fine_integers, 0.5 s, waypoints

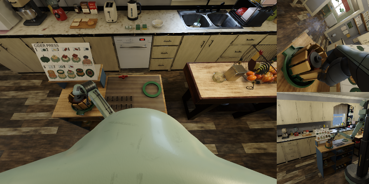R 490 447 1006, 34 5 -94, 7 99 8, 0, tips 19 43 149, 22 66 151, 8 53 76, -14 51 67. Base. Camera 97 2 1743, 50 1 -87, 3 -100 0
48957,44664,100598,1111,27917,902,0,1889,4292,14916,2175,6637,15086,841,5346,7590,-1355,5085,6748,0,0,0

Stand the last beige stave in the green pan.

48957,44664,99998,1107,27890,944,0,2189,5592,14516,2382,5306,14663,841,5446,7590,-1353,5088,6741,2,-2,9
